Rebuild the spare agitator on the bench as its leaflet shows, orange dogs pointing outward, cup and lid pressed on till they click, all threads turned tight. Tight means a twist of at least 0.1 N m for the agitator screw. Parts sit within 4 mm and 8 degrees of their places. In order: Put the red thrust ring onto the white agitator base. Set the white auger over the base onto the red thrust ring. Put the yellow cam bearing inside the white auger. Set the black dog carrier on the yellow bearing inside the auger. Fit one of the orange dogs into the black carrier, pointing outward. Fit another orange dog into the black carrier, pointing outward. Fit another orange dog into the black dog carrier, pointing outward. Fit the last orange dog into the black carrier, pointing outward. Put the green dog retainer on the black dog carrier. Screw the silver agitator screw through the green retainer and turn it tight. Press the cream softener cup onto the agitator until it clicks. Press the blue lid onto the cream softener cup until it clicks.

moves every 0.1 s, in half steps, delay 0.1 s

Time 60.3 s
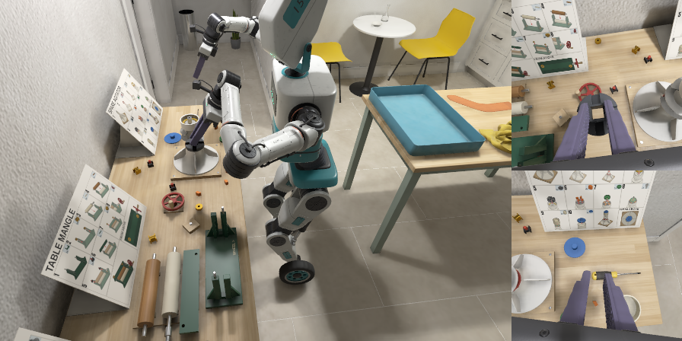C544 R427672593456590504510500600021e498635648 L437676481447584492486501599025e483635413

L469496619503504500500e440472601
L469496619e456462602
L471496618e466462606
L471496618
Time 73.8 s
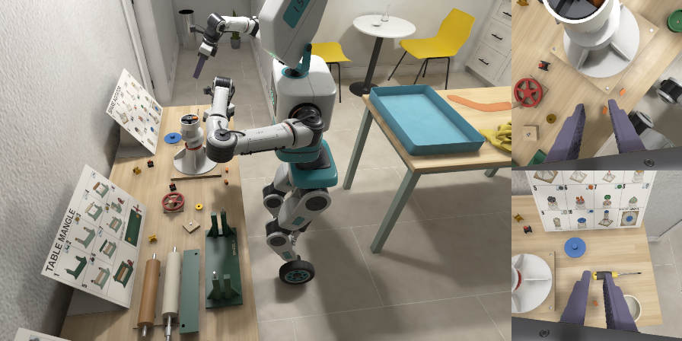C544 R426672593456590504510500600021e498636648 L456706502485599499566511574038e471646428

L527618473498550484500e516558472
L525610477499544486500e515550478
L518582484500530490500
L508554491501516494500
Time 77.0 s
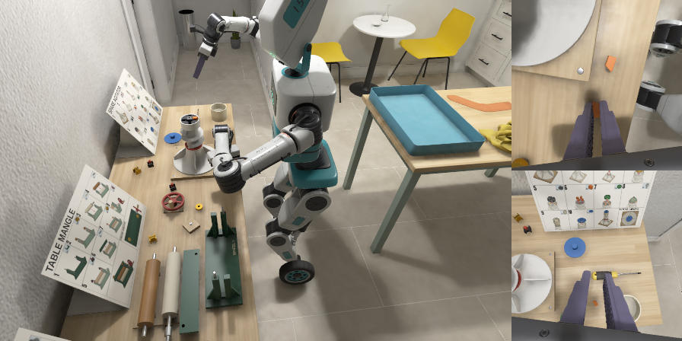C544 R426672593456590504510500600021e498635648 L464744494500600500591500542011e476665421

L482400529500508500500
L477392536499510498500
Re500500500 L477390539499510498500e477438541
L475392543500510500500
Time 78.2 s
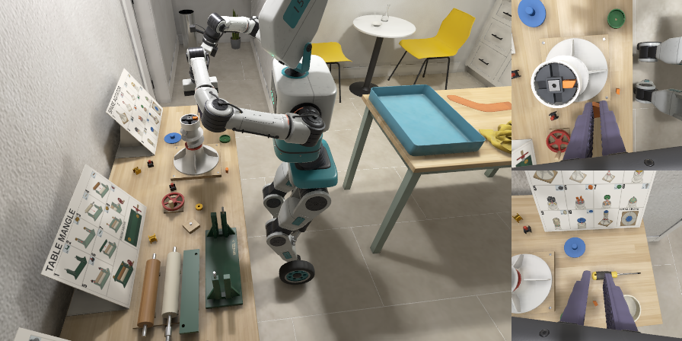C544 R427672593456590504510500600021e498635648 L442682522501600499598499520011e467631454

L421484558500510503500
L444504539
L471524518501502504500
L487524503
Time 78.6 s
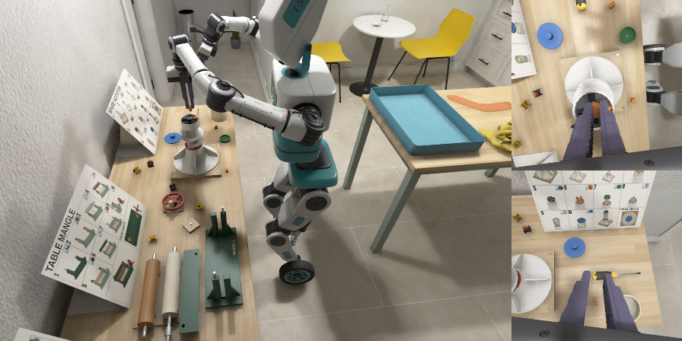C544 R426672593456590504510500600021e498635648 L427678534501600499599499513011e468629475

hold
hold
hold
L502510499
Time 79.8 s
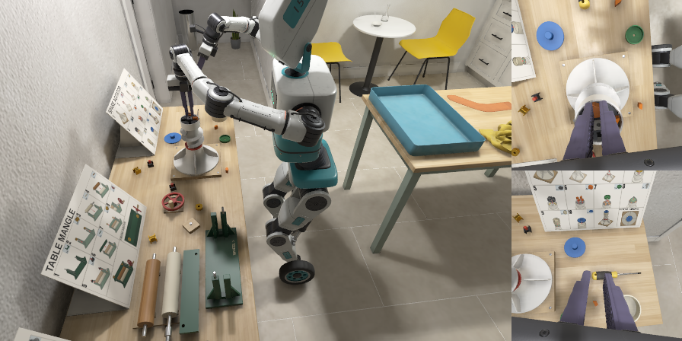C544 R426672593456590504510500600021e498635648 L426688535500600500599500512011e466635473

hold
L500500500500500500510
L500500500500500500508
hold
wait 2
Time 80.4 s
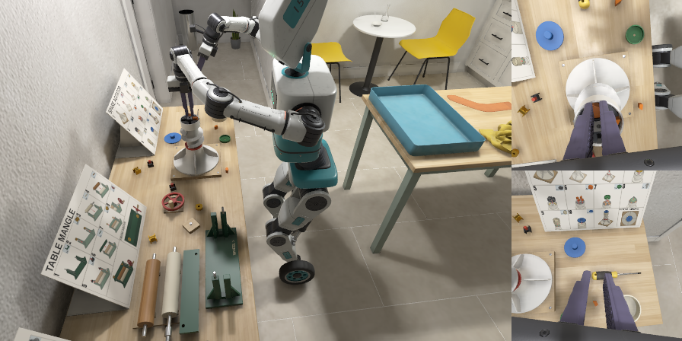C544 R426672593456590504510500600021e498635648 L426688535500600500599500512015e466635473

hold
L500498500
L500482500
L500466500
R500500500 L501464502
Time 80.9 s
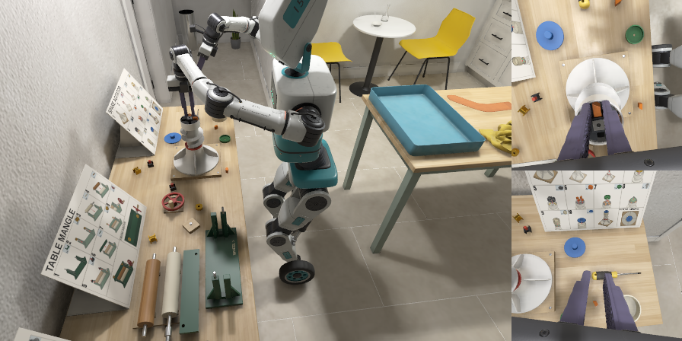C544 R426672593456590504510500600021e498635648 L426687535500600500599500512019e466634473

L500470500
L500484500
L500496500
hold
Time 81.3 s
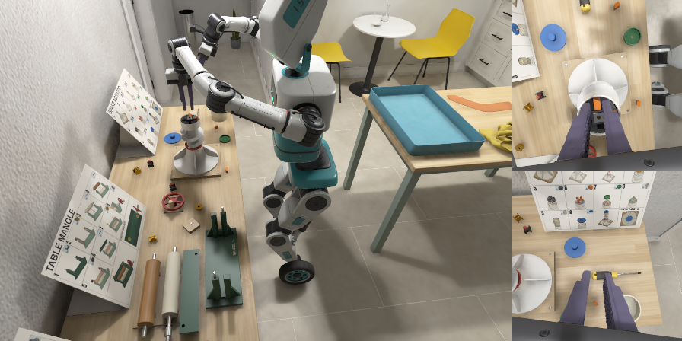C544 R426672593456590504510500600021e498635648 L426681535500600500599500512019e468631475

hold
L523500487504502499519
L549500471509504498500
L569500455512506498500
L584500448514506499500
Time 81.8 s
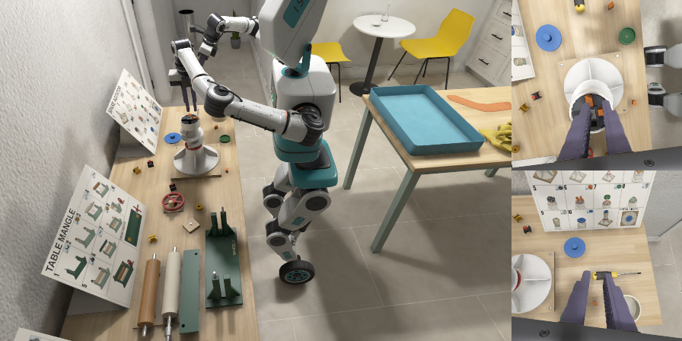C544 R426672593456590504510500600021e498636648 L431681532500600503599500511023e466631466

L591512448516508498500
L591530448519508498500
L578560456519508498500
L561588467519510498500
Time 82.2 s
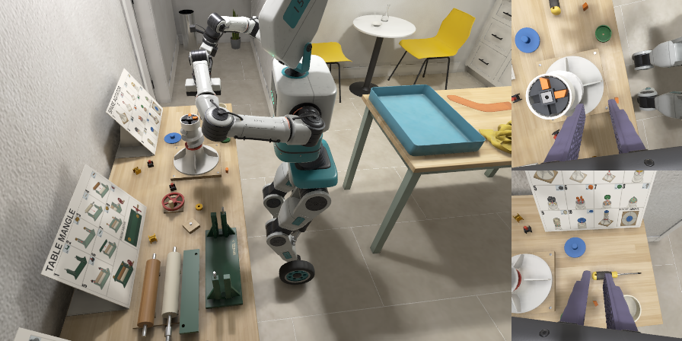C544 R426672593456590504510500600021e498636648 L450684521500599515600499505038e468636440

L545606480519510498500
L533612487519508498500
L527614489517508499500
L523614490517508499500e535570454
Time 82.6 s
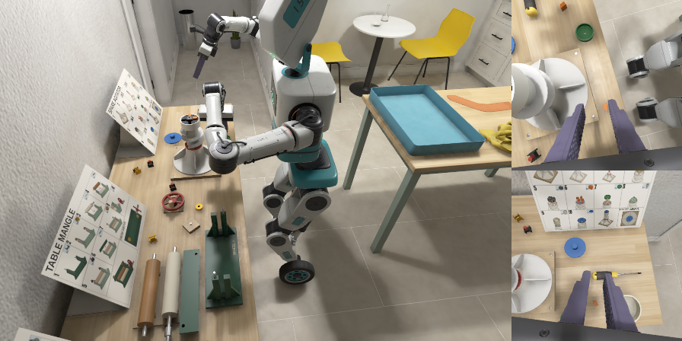C544 R426672593456590504510500600021e498636648 L460706516502596529600499498038e473653423

L519610492516506500500
L517604492514504502500
L513582494508504501500
L508554497
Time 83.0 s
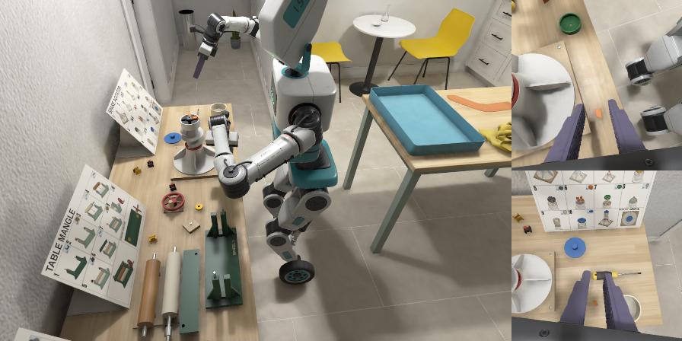C544 R426672593456590504510500600021e498635648 L465730514503591540600500493038e482668414

L502528499501500502500
hold
L500500500500500500500
hold
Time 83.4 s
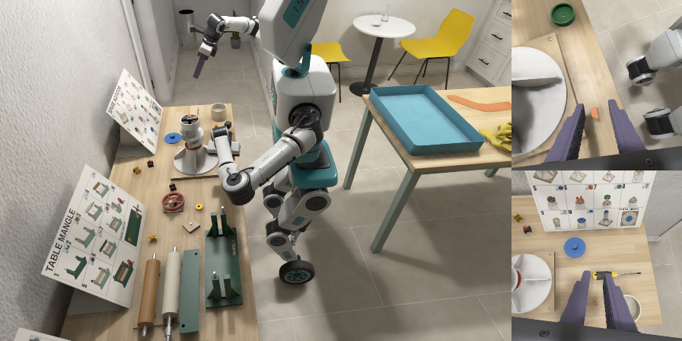C544 R426672593456590504510500600021e498635648 L466738513503591542600500492038e484672413

hold
hold
R511514476502488496506 L491484482496488498500
R523530446504476492500 L482464461492472496500
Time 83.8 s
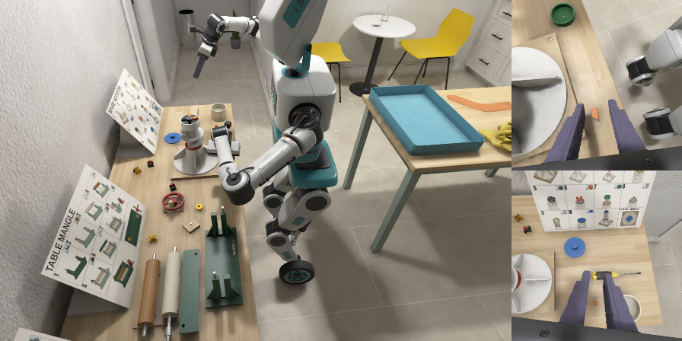C544 R427672592457590504509500600021e498635648 L465738513503591541600500493038e484672413

R535544419505462491500 L473446440488458494500
R544554401504452489500 L466434425487446493500
R546558394501450489500 L463426417486440496500
R548558393501448489500e458500467 L463424417488438497500e526446469
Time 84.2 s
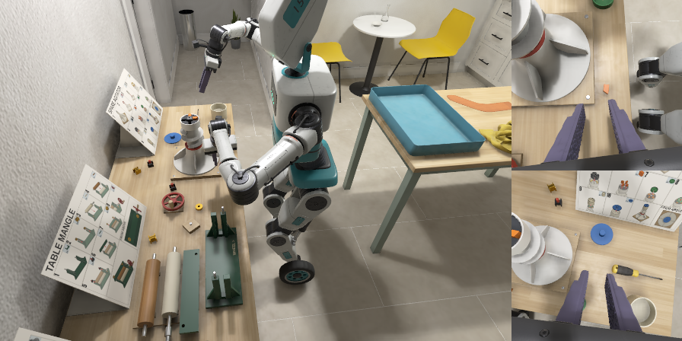C544 R435683573464593495478497597027e492636644 L459725499493594533596497529038e487665407

R548560393501448492500 L460424417490438497500e526448474
R548564396499448493500 L461424416492438499500
R547568399498446494500 L463424417492438503500
R544572401495446497500 L463426417494438505500
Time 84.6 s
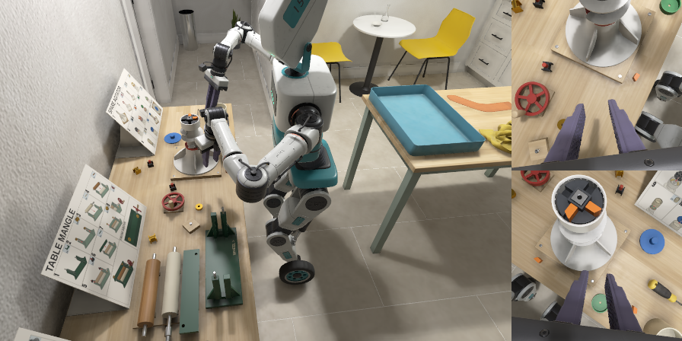C544 R445697550474595483441498581027e481637635 L450707480481596520572500570038e494654400

R542578405493446498500 L460424417498438507500
R540582409493446501500 L460422417499438508500
R538586413491446502500e466548453 L461422419500438510500
R537590417490446503500e471554457 L461424419501440514500e521472491
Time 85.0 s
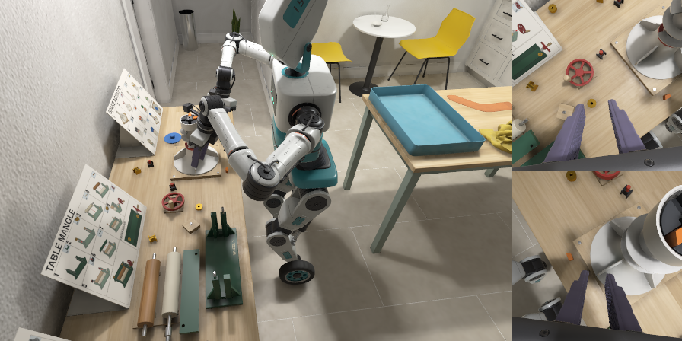C544 R455714529485595471413502550027e471646625 L442690462469595507531503595038e500647396

R533592425488450504500e477558462 L463426422502444516500
R529588434488454504500e484560467 L468432428504448515500
R521570453491464505500e490550472 L476450447504462512500
R512546470494478505500 L483468465502476509500
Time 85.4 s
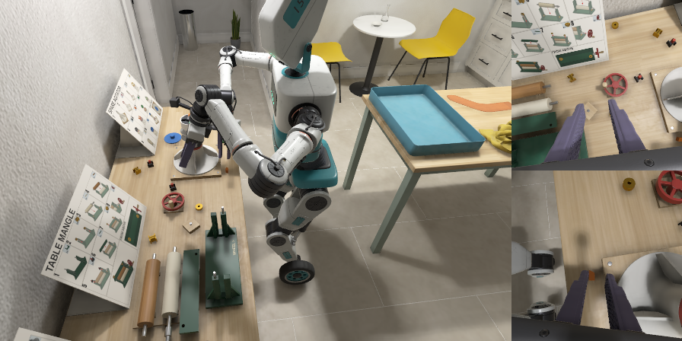C544 R463734513496592460401502515027e465658615 L434675445459591495490501599038e504642394

R504522486495490504500 L492484483501488504500
hold
L500500500
R498500501
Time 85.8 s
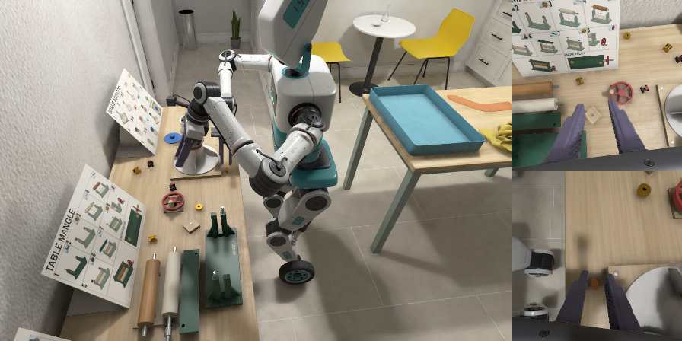C544 R464738510497591458400500507027e465663613 L433671442457590492482500598038e505641394

hold
hold
R500522503500496500500
R500544503500492500500
R501544502500492500500
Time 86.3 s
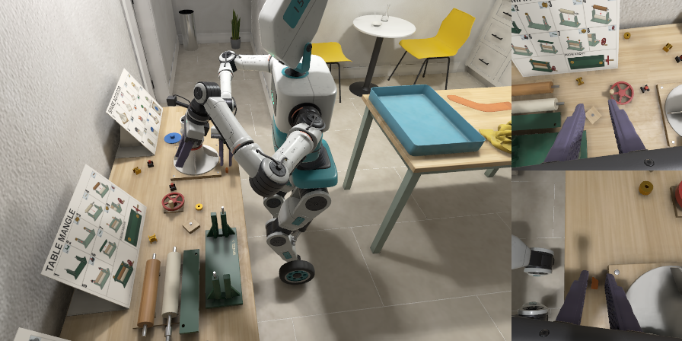C544 R464741511498591458400500505027e465664613 L433672442457590492482500598038e505641394

R501532502
R500516500
hold
hold
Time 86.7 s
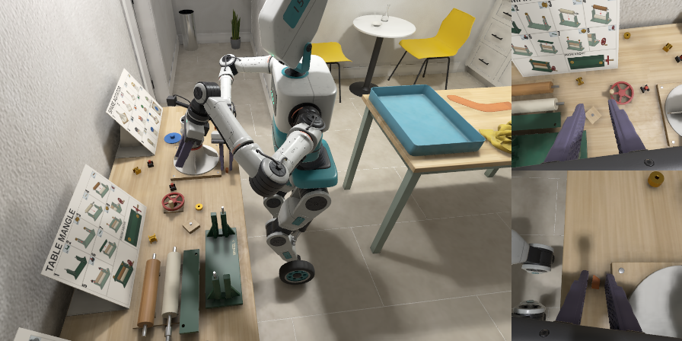C544 R464747511499591458400500503027e465668612 L433672442457590492482500598038e505641394

R500500500
R500500500500500500473
hold
hold
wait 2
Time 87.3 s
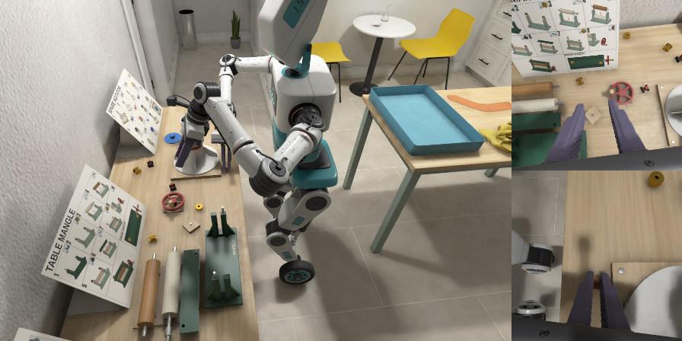C544 R464747511499591458400500503011e465668612 L433672442457590492482500598038e505641394

hold
R498472501
R496438501
R491408502500496500500e495440507
R485388504e497430510
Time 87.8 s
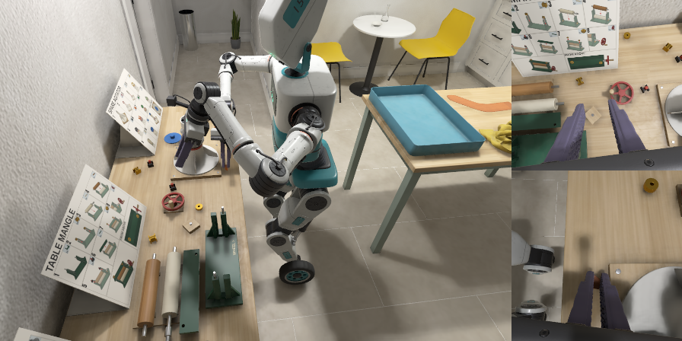C544 R463741511499590457400500503011e465664613 L433672442457590492482500598038e505641394

R484378505502494499500
R484378505502494499500
R478380505500494500500
R472380507500494500500
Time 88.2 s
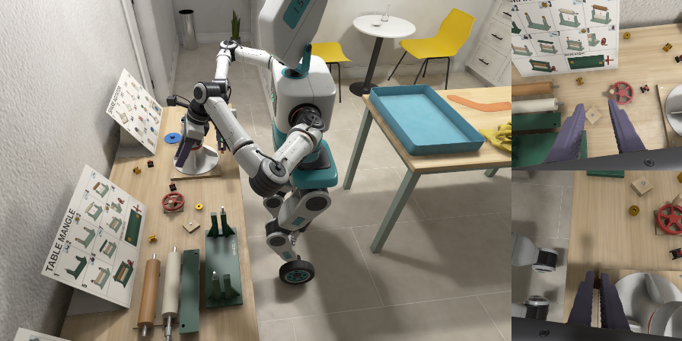C544 R460714512500591458400500499011e465650615 L433672442457590492482500598038e505642394

R465384510500492500500
R452390513500492500500
R430406518500494500500
R412426521500494500500
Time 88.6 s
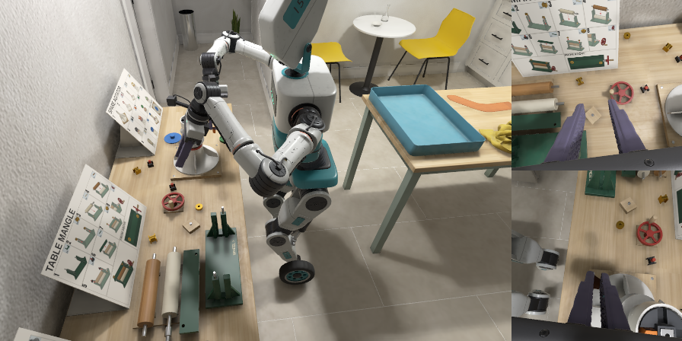C544 R452689514503591458400500493011e466640615 L433672442457590492482500598038e505642394

R400452526500494500500e494486479
R400476526500496500500e491494476
R432504518e492504483
R468526508501498502500
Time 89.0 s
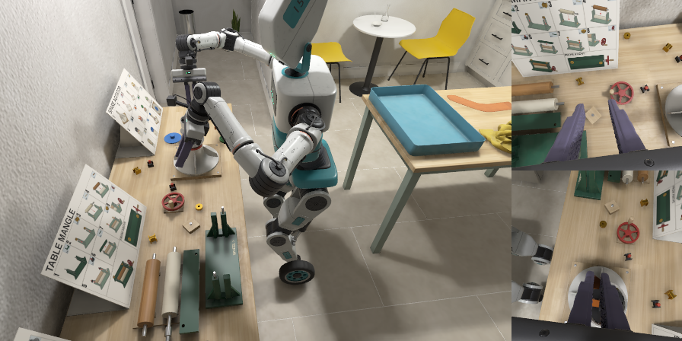C544 R431676520506590458401501488011e465637610 L433672442457590492482500598038e505641394

R487522503
hold
hold
hold
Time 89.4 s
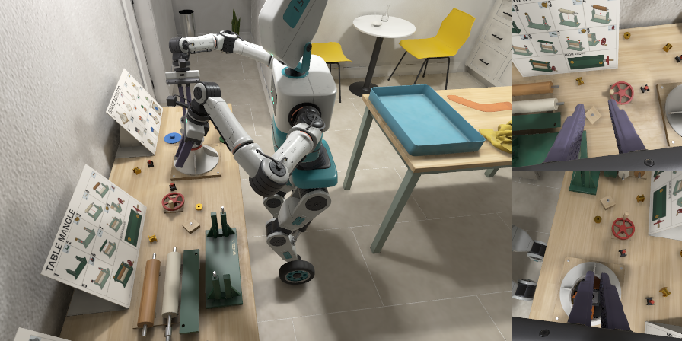C544 R427680521506591458401500487011e464638609 L433672442457590492482500598038e505641394

R502508503498502501500
R504516505
R502520503
R502520499
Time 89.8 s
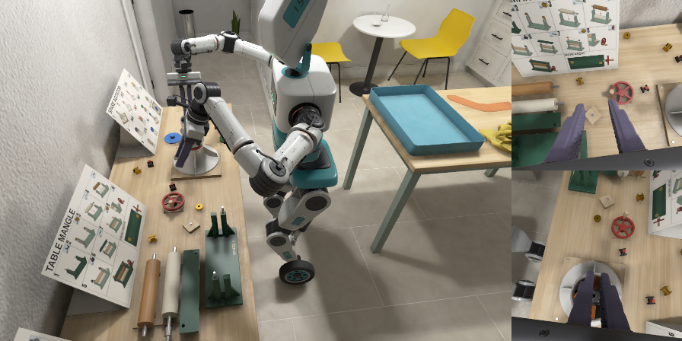C544 R427682521505590457401500488011e465639611 L433672442457590492482500598038e505641394

R500518500
R500516500
R500514500
R500512500
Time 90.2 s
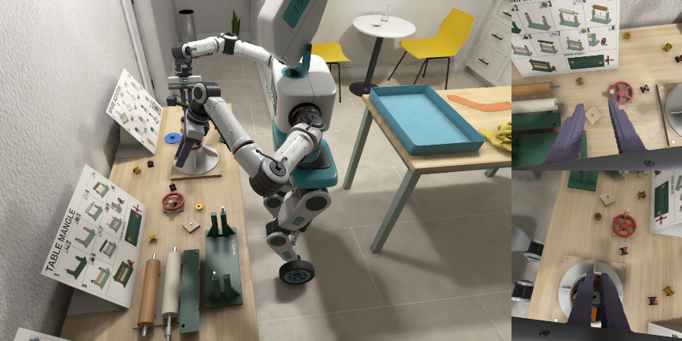C544 R427686521505590457401500488011e464641611 L433672442457590492482500598038e505641394

R500506500
R500502500
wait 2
R500500500500500500510
R500500500500500500508
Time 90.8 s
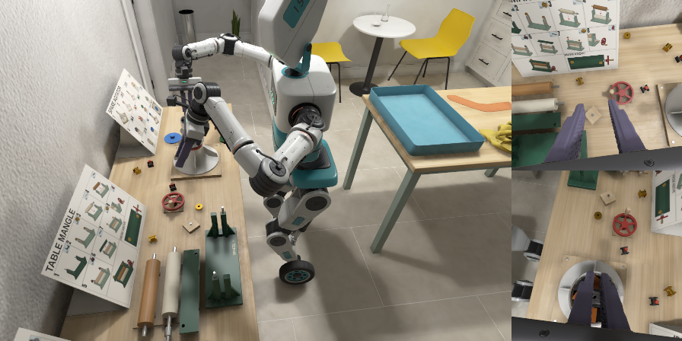C544 R427687521505590457401500488011e464642612 L433672442457590492482500598038e505641394

hold
hold
hold
hold
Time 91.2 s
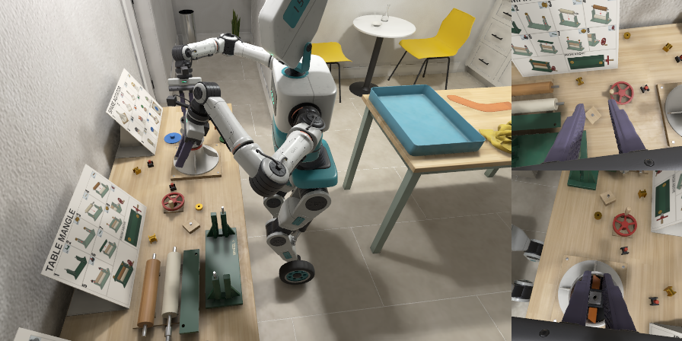C544 R427687521505590457401500488019e464642612 L433672442457590492482500598038e505641394

R500490500
R500472500
R500462500
R500466500
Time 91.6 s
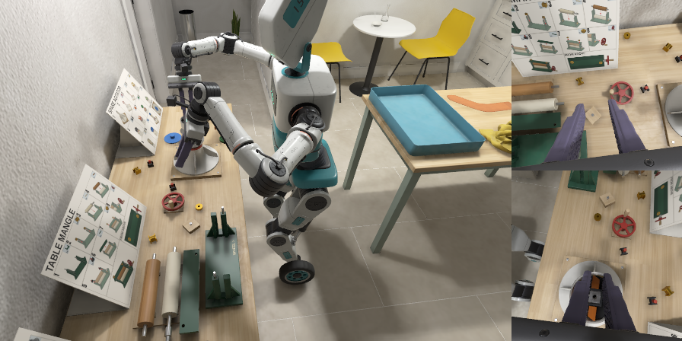C544 R427683521505590457401500488019e464641611 L433672442457590492482500598038e505641394

R500478500
R500490500
hold
hold
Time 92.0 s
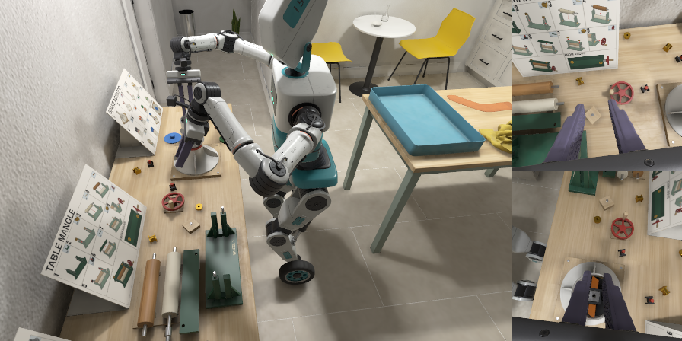C544 R427679521505590457401500488019e465638610 L433672442457590492482500598038e505641394

R506500526503508500519
R512502557504518499500
R518504590506528498500
R523508609506536498500
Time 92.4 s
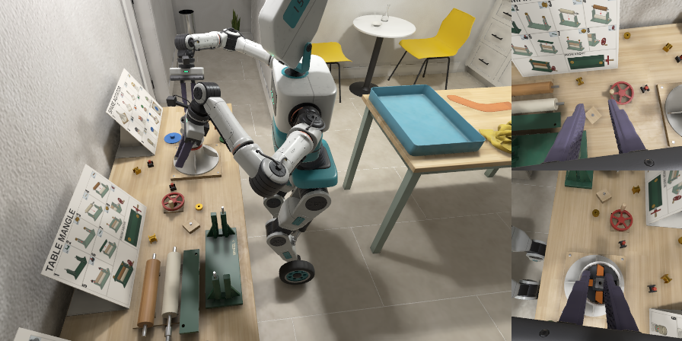C544 R429680530501591459400500498033e467638616 L433672442457590492482500598038e505641394

R524518617506540498500e569502596
R524528617506540498500
R523540612504542499500
R522554608504542499500
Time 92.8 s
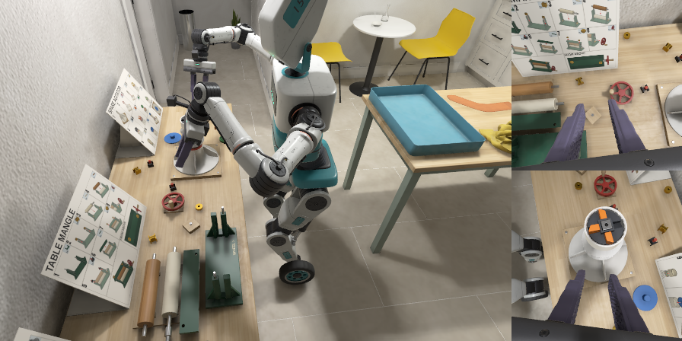C544 R434684555490593464404500528038e482640637 L433672442457590492482500598038e505641394

R520568599503542500500
R517580589500542500500
R512590577498542501500
R512600567500540503500
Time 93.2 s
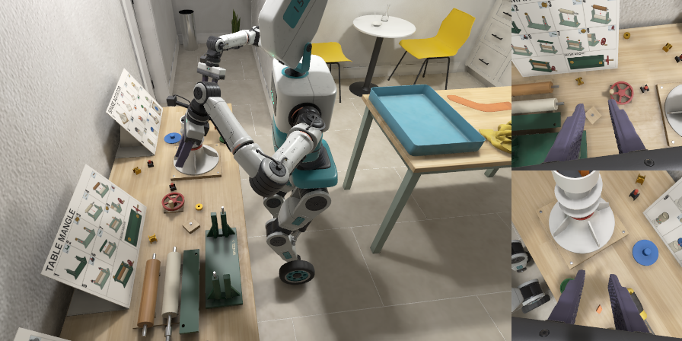C544 R438700577478593470419500558038e501647651 L433672442457590492482500598038e505641394

R511604563500536503500
R510604558497534502500
R510602551495532504500
R508596545495528504500
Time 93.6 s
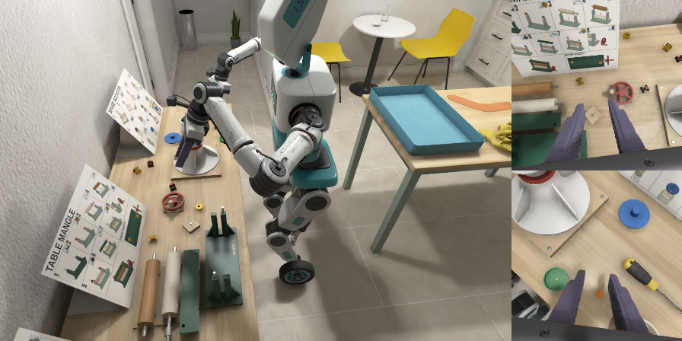C544 R441724590468592475438500578038e516654657 L433672442457590492482500598038e505641394

R506574531497520502500
R504548518498510501500
R501522507
hold
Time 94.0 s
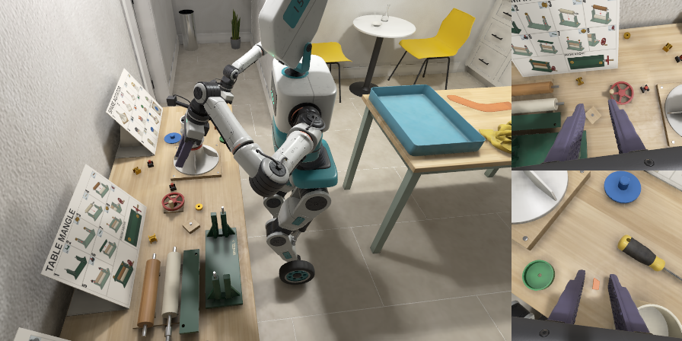C544 R442738596464591477448501586038e521656659 L433672442457590492482500598038e505641394

R500500500
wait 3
R500522500502498499500
R500542503503494500500
R500542503
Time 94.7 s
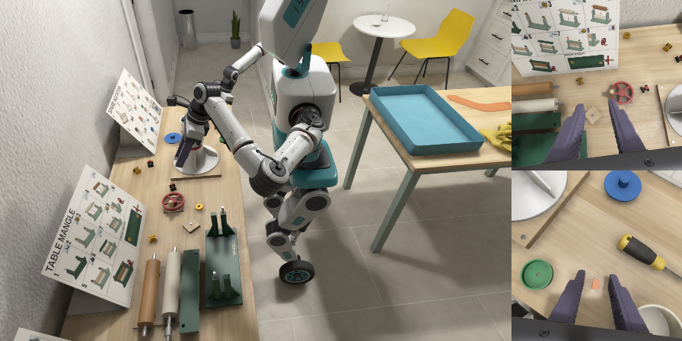C544 R442742596465591478447500585038e519657658 L433672442457590492482500598038e505641394

R500530500
R500516500
R500506500
hold
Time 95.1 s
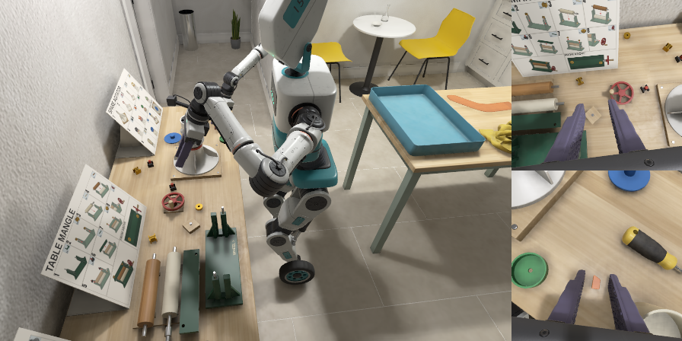C544 R442747596464591478446499584038e518658658 L433672442457590492482500598038e505641394

hold
R502500499500500500462
hold
R500500500
hold
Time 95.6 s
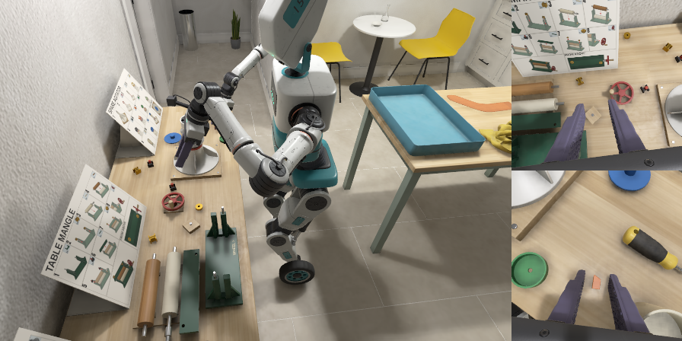C544 R442747596464591478446499584036e518658658 L433672442457590492482500598038e505641394

hold
hold
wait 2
R498476494
R495448484500502500500
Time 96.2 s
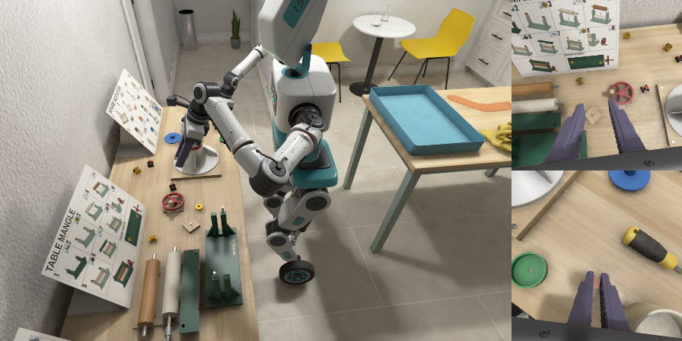C544 R442747596464591478446499584011e518658658 L433672442457590492482500598038e505641394

R490426467500508500500e483486498
R483412450499510498500e463484491
R478406441500512497500e445484485
R477408436502514499500e431484478
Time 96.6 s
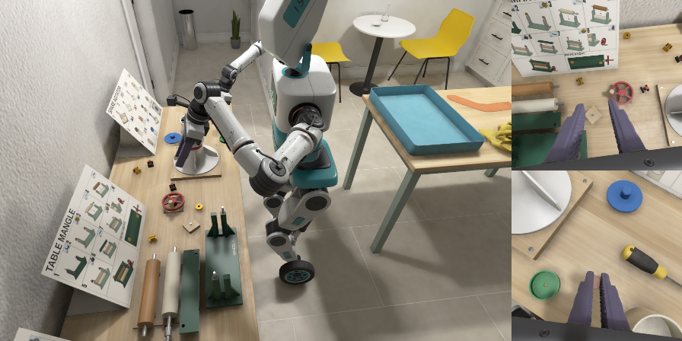C544 R440732589463591479450500587011e515655657 L433672442457590492482500598038e505641394

R478412433500514500500e427478469
R477412432500514500500e421472461
R475412430500514500500e419464452
R475414430500514500500e422460447
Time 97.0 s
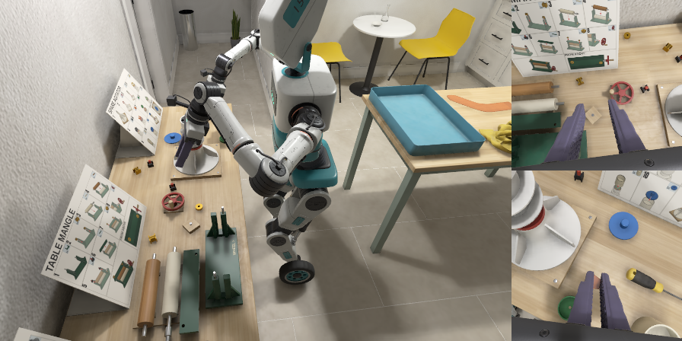C544 R435712575462591484460500592011e498651651 L433672442457590492482500598038e505641394

R476416427500514500500e426454439
R474416426500514500500
R473418424500514500500
R475422423500516500500
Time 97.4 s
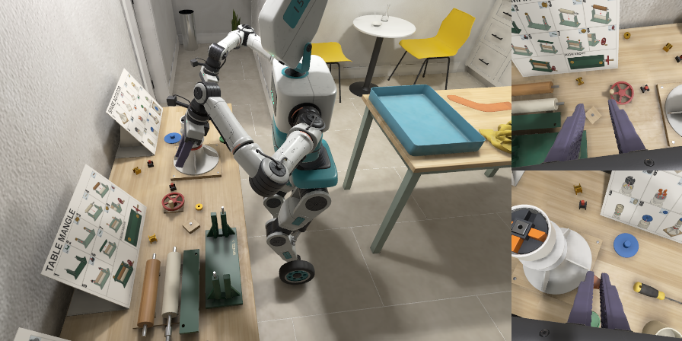C544 R429693559461591488470499595011e481640637 L433672442457590492482500598038e505641394

R473430417500516503500
R470440411500514503500
R468466408498514501500
R470494414498512501500
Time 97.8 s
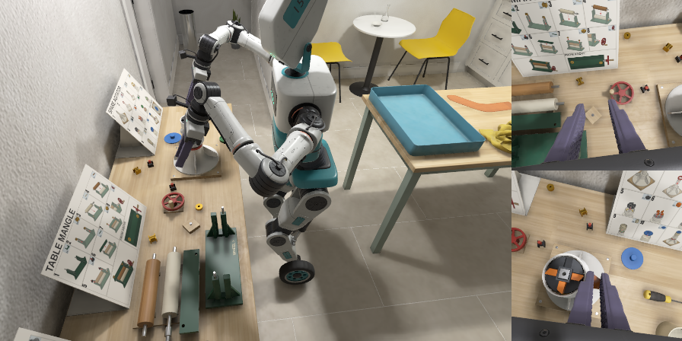C544 R423677540460591493482499598011e470630616 L433672442457590492482500598038e505641394

R481520444500508503500
R493530478e493506485
R498522497e500504503
hold
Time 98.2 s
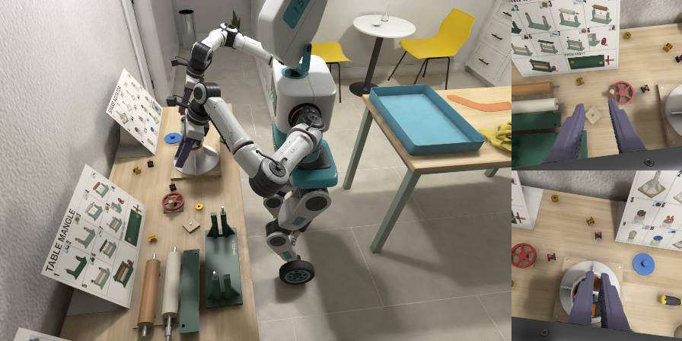C544 R419679527459591496488499599011e465629602 L433672442457590492482500598038e505641394

hold
hold
R503508500
R503516500
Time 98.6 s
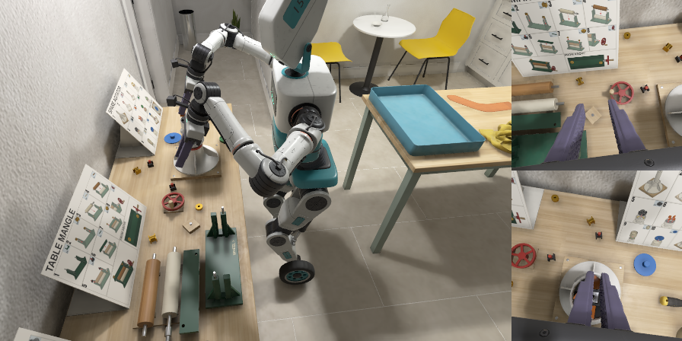C544 R419680528458591496488499599011e465629603 L433672442457590492482500598038e505641394

R502520499
R500520500
R500520500
R500516500
